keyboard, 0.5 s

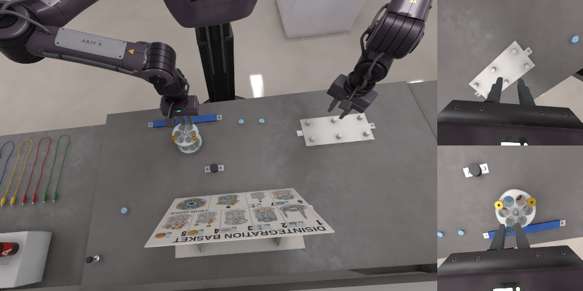R -169 656 378, 0 100 0, -100 0 2, 20. L 329 634 377, 0 100 0, -74 0 67, 30. Base. Camera 790, -8 92 39, 100 9 0

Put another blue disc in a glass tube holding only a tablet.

R> a1 f5 x3
